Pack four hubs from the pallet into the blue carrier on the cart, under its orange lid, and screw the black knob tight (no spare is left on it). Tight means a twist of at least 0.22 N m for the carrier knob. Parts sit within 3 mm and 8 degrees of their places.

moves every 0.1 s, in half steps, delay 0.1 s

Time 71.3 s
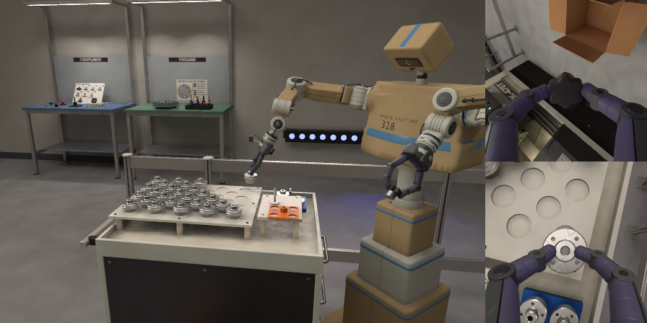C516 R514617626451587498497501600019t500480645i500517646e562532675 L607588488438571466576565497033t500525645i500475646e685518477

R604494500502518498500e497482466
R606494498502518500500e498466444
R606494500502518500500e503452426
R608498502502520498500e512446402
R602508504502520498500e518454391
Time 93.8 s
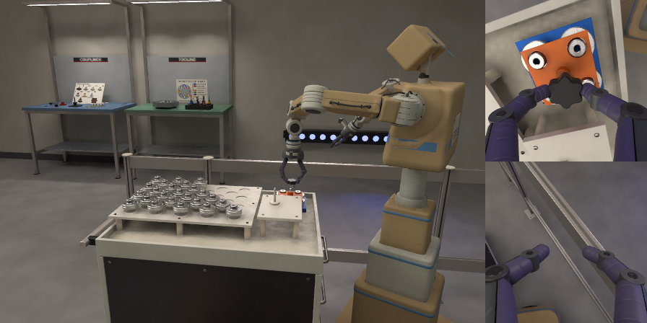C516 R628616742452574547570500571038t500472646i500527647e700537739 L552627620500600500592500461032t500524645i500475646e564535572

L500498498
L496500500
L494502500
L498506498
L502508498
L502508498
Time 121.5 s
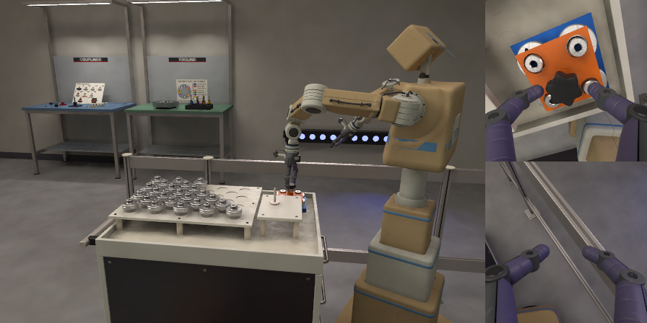C516 R628616742452574547570500571038t500472646i500527647e701538739 L551631620500600502527498596052t500534646i500465646e565535572

L502498498500392498500
L502498498500392498500
L502498498500396498500
L502498496500394500500e500506504
L502498496500394500500e502496506
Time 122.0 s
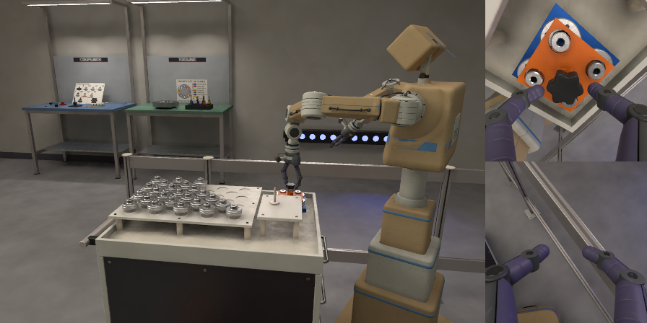C516 R628616742452574547570500571038t500472646i500527647e701538739 L551631620499600502432498574050t500534646i500466646e564540571

L502496498500392498500e502498508
L500496500500394498500e502502510
L500498498500394498500e500502508
L502498496500394498500e500498506
L502498498500392498500
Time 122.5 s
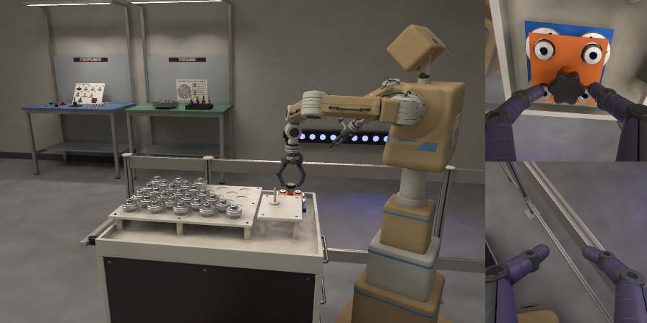C516 R628616742452574547570500571038t500472646i500527647e701538739 L551631620500600501402500481050t500534646i500467646e564539571

L502498498500394498500e500500508
L502498496500396500500
L502496498500392500500e502500506
L502498498500392498500
L502496498500396498500e502496508
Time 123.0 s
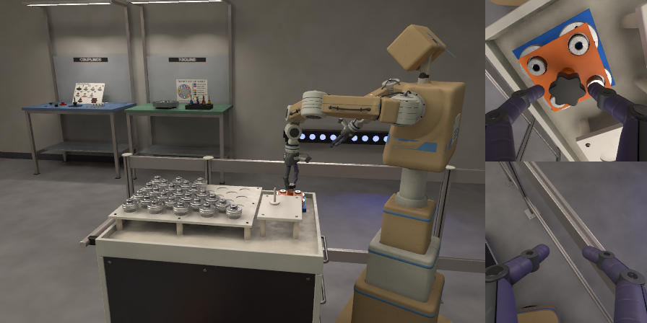C516 R628617742452574547570500571038t500472646i500527647e701538739 L551631620500600501465501406050t500534646i500467646e564540572

L502496498500396498500
L502496498502392498500e500500502
L502500496500392500500
L502500496500396500500e502500504
L502498498502402498500
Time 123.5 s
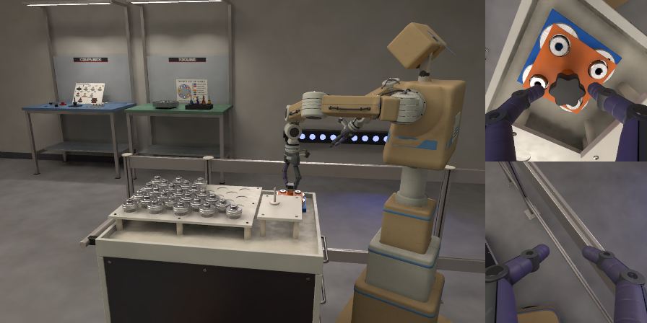C516 R628617742452574547570500571038t500472646i500527647e701538739 L552631620500600501560501420050t500534646i500467646e564540572

L502494498500440500500
L502496496500478500500
hold
hold
hold
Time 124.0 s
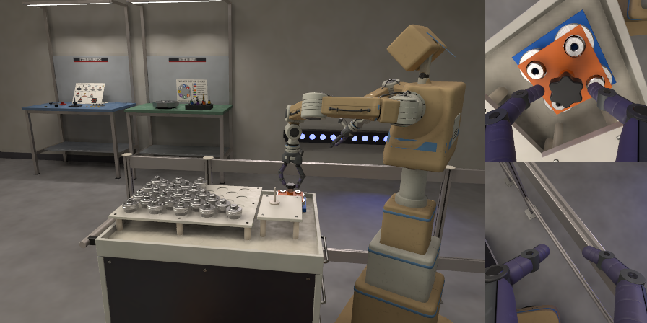C516 R628616742452574547570500571038t500472646i500527647e701538739 L551631620500600501580501439050t500534646i500467646e564541571

hold
L502500498
hold
hold
L502498498
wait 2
Lt500495500i500505500
L500500498498500500500
L500500498498502500500
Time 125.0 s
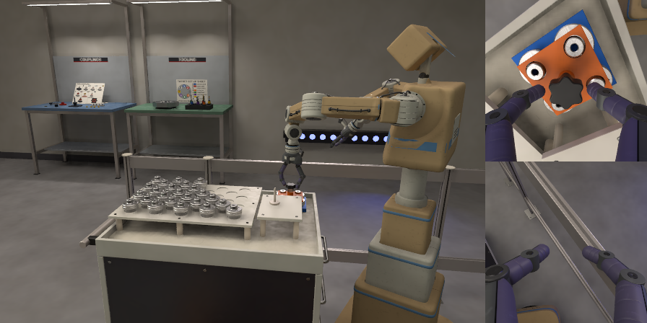C516 R628616742452574547570500571038t500472646i500527647e701538739 L551632620500600501579500439044t500530646i500470646e564541572

L502498496498504500500t500495500i500505500
L502496496500512500500i500505500
L502496498500526500500t500496500
L502498498500558502500t500499500i500501500e502486510
L502498498500590502500t500491497i500513496
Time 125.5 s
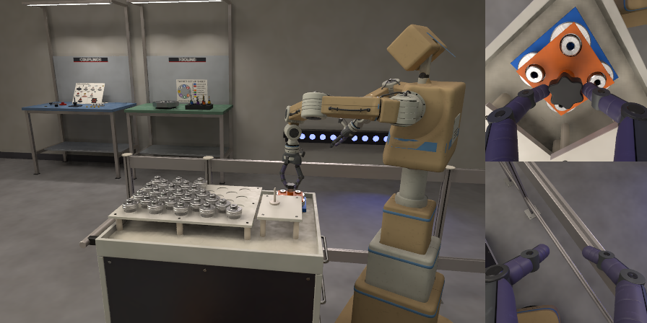C516 R628616742452574547570500571038t500472646i500527647e701538739 L551632620500600500562500422037t500527646i500473647e564539573

L502496498500604500500t500482494i500526491
L502498498500608500500t500475490i500534485
L502496498502606502500e504478506
L502496498502606502500t500475490
L500496498500604500500
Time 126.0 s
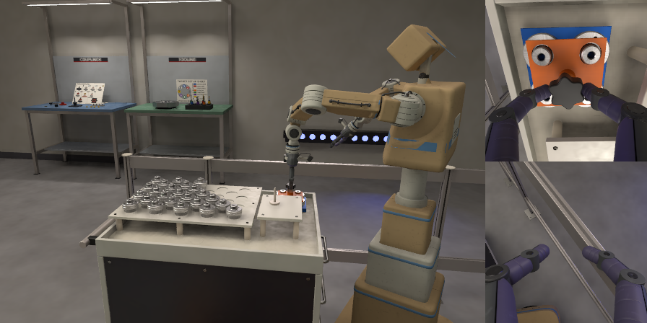C516 R628616742452574547570500571038t500472646i500527647e701538739 L552632620499600501468501405033t500525645i500476646e565534573

L500496500500606500500e504496510
L502496500500608502500
L502496500502608502500e500500500
L502496500502606502500e500504500
L502496500500604502500e500504502
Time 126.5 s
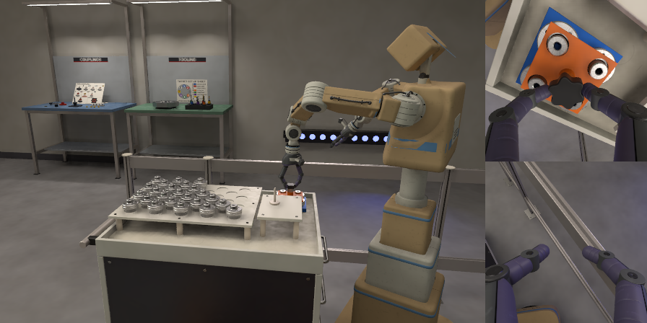C516 R628616742452574547570500571038t500472646i500527647e701538739 L551632619500600502403500476033t500525645i500476646e565533573

L502494502500608502500e502506508
L502494502500608502500
L504496502502608502500e502498504
L504494502502608502500e500508502
L504494502500606500500
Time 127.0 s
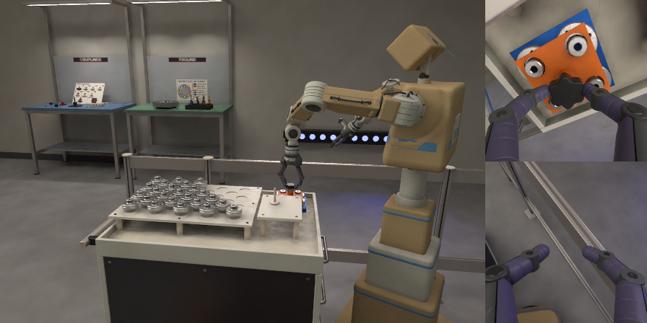C516 R628616742452574547570500571038t500472646i500527647e701538739 L551632619500600502429499571033t500525645i500476646e565533573

L504496502500606502500e502502508
L504494500502606502500e500508502
L506494500502606500500
L506494500502606500500e502504506
L506494500502604502500
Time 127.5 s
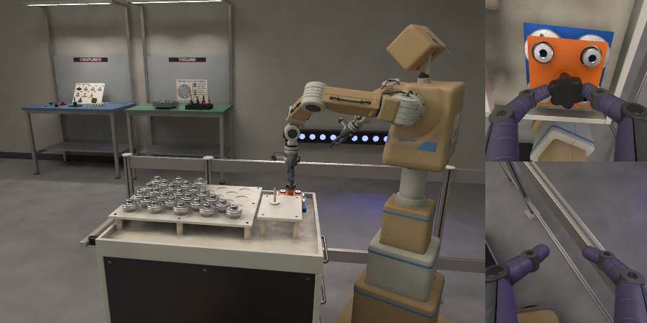C516 R628616742452574547570500571038t500472646i500527647e701538739 L551632620501600501522499597033t500525645i500476646e565533574

L506494500502578500500e500506502
L506494500500554500500
L504494498500544500500
L504494498500542500500
L504494498502542500500
